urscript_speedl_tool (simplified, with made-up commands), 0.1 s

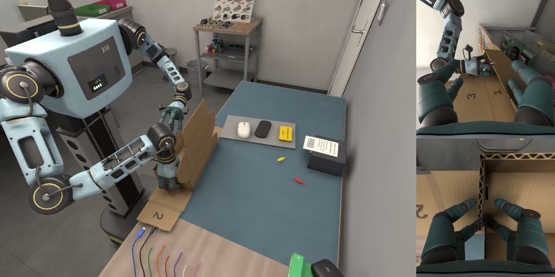R -157 644 478, 1 100 -1, 35 0 94, 30, tips 19 -23 131, 19 23 131, -19 7 127, -19 -7 128. L -186 558 677, -22 21 -95, 4 98 21, 84, tips 18 50 131, 19 -50 131, -19 -50 131, -19 50 131. Base. Camera 1467, -4 67 74, 100 6 0

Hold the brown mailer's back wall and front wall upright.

right: speedl(in_tool([0.000, 0.000, 0.000, 0.00, 0.00, 0.00]), a=5)
right: rq_move(211)
right: set_thumb([0.000, 0.122, -0.001])
right: set_index([0.000, -0.062, 0.006])
right: set_middle([0.000, 0.000, 0.000])
right: set_ring([0.000, 0.000, 0.000])
left: speedl(in_tool([0.000, 0.000, 0.000, 0.00, 0.00, 0.00]), a=5)
left: rq_move(63)
left: set_thumb([0.000, 0.000, 0.000])
left: set_index([0.000, 0.000, 0.000])
left: set_middle([0.000, 0.000, 0.000])
left: set_ring([0.000, 0.000, 0.000])
set_base([0.000, 0.000, 0.00])
